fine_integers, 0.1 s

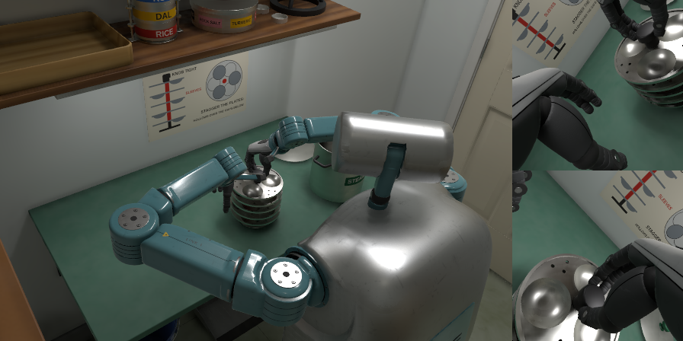R 554 -81 181, -1 1 -100, 100 8 -1, 28, tips 14 25 124, 21 68 125, 4 68 124. L 510 79 192, 0 1 -100, -94 34 0, 70, tips 15 -5 124, 21 -89 126, 4 -89 125. Base. Camera -270 620 1042, 60 -51 -62, -61 -79 6
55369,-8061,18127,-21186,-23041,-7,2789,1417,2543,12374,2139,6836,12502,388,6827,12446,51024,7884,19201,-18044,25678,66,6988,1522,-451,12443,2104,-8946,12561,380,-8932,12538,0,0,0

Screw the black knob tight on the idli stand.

55471,-8032,17927,-25971,-17618,10,1265,1617,3743,12074,2039,6036,12302,388,6427,12346,51058,7890,19198,-18044,25681,60,6969,1533,-429,12444,2099,-9007,12554,377,-8878,12491,13,22,3
